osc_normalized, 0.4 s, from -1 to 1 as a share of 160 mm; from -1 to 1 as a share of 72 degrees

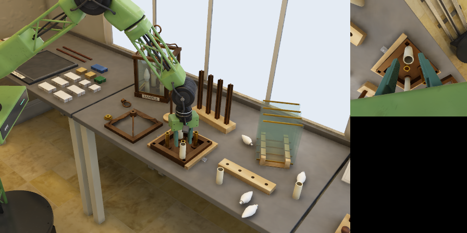R 910 -129 99, 1 0 -100, -95 -31 -1, 46. Base. Camera 838 -1356 1029, 3 84 -54, 100 -2 2

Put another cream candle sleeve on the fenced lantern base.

[0.003, 0.004, -0.106, 0.000, 0.000, 0.000, 0.11, 0.000, 0.000, 0.000]
